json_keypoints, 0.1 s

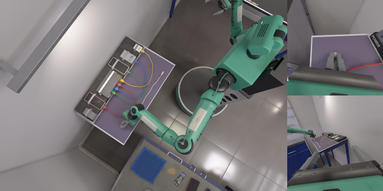R 440 -225 1055, 40 92 -7, 92 -40 -2, 110. L 366 816 890, 9 74 -67, 99 -12 -1, 9. Base. Camera 243 712 2238, 11 -12 -99, -75 -66 -1
{"right": {"points": [392.9, -334.4, 1063.4, 380.8, -198.7, 1056.0, 500.0, -250.4, 1053.6]}, "left": {"points": [355.8, 727.8, 970.3, 380.9, 814.4, 889.8, 351.7, 818.0, 890.0]}, "base": [0.0, 0.0, 0.000]}

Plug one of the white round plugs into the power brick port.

{"right": {"points": [392.7, -334.5, 1063.2, 380.5, -198.8, 1056.0, 499.8, -250.5, 1053.6]}, "left": {"points": [357.6, 740.2, 973.9, 392.1, 822.7, 893.3, 372.9, 828.4, 893.4]}}
